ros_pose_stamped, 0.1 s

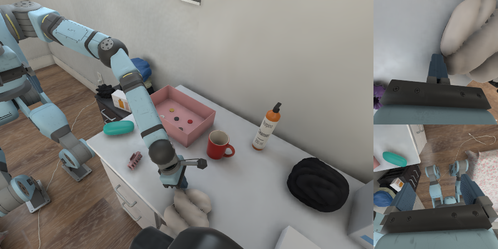R 507 63 337, 0 0 -100, 0 -100 0, 94. L 874 294 27, 34 17 -93, 43 -90 -1, 0. Camera 1071 37 644, -43 56 -71, 76 65 6
right_pose: {position: {x: 0.5072, y: 0.0634, z: 0.3368}, orientation: {x: 1.000, y: 0.000, z: 0.000, w: 0.000}}
right_gripper: {position: 0.0940}
left_pose: {position: {x: 0.8739, y: 0.2939, z: 0.0269}, orientation: {x: -0.957, y: -0.218, z: -0.187, w: 0.046}}
left_gripper: {position: 0.0000}

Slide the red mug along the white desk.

right_pose: {position: {x: 0.5074, y: 0.0634, z: 0.3368}, orientation: {x: 1.000, y: 0.000, z: 0.000, w: 0.000}}
left_pose: {position: {x: 0.8741, y: 0.2904, z: 0.0262}, orientation: {x: -0.958, y: -0.213, z: -0.186, w: 0.042}}
